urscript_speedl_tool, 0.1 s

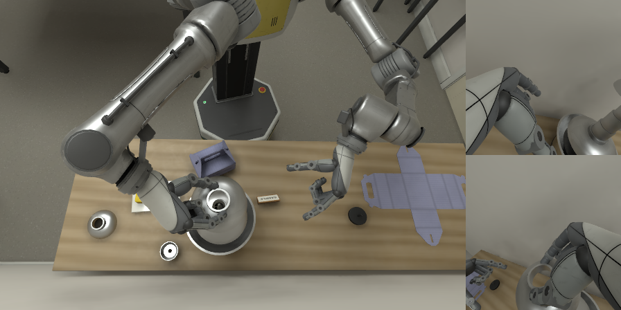R -13 484 90, 74 63 23, 26 5 -96, 27, tips 13 18 134, 16 75 136, 7 48 68, -11 46 60. L 180 582 136, -77 61 -18, -27 -6 96, 73, tips 9 10 133, 16 -112 134, 7 -47 80, -11 -44 72. Camera 845, 3 93 36, 100 -4 0

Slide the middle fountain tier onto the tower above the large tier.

speedl(in_tool([-0.093, 0.022, 0.078, 0.07, -0.07, 0.09]), a=5) # right
rq_move(225) # right
set_thumb([0.000, 0.000, 0.000]) # right
set_index([0.000, 0.000, 0.000]) # right
set_middle([0.000, 0.000, 0.000]) # right
set_ring([0.000, 0.000, 0.000]) # right
speedl(in_tool([0.000, 0.000, 0.000, 0.00, 0.00, 0.00]), a=5) # left
rq_move(74) # left
set_thumb([0.000, 0.000, 0.000]) # left
set_index([0.000, 0.000, 0.000]) # left
set_middle([0.000, 0.000, 0.000]) # left
set_ring([0.000, 0.000, 0.000]) # left
